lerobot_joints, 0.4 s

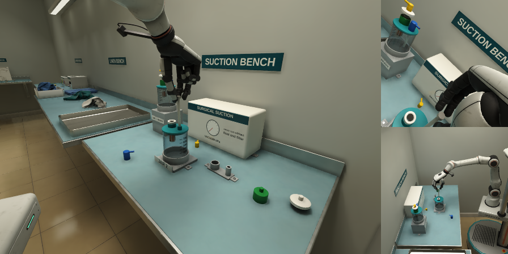R joints -14 4 99 10 46 -45, 634 226 281, 7 5 -100, 81 57 9, 20, tips 21 46 176, 34 87 178, 9 88 178, -14 57 89, -30 56 81. Torso joints 461. Base. Camera 423 -357 393, 38 86 -35, 91 -40 1
{"j1.pos": -14.4, "j2.pos": 4.0, "j3.pos": 98.6, "j4.pos": 10.4, "j5.pos": 45.8, "j6.pos": -45.2, "grip.pos": 15, "thumb_x.pos": 21.1, "thumb_y.pos": 46.1, "thumb_z.pos": 176.0, "index_x.pos": 33.8, "index_y.pos": 87.3, "index_z.pos": 178.0, "middle_x.pos": 8.8, "middle_y.pos": 87.6, "middle_z.pos": 178.0, "ring_x.pos": -14.3, "ring_y.pos": 57.4, "ring_z.pos": 88.7, "little_x.pos": -30.5, "little_y.pos": 56.0, "little_z.pos": 80.7, "t1.pos": 461.0, "forward.pos": 0.0, "left.pos": 0.0, "turn_left.pos": 0.0}

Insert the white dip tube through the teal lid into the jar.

{"j1.pos": -14.4, "j2.pos": 3.7, "j3.pos": 95.7, "j4.pos": 8.1, "j5.pos": 49.2, "j6.pos": -44.4, "grip.pos": 15, "thumb_x.pos": 21.2, "thumb_y.pos": 45.9, "thumb_z.pos": 176.1, "index_x.pos": 33.8, "index_y.pos": 87.7, "index_z.pos": 178.0, "middle_x.pos": 8.8, "middle_y.pos": 87.9, "middle_z.pos": 178.1, "ring_x.pos": -14.3, "ring_y.pos": 57.5, "ring_z.pos": 94.0, "little_x.pos": -30.5, "little_y.pos": 56.8, "little_z.pos": 82.8, "t1.pos": 461.0, "forward.pos": 0.0, "left.pos": 0.0, "turn_left.pos": 0.0}
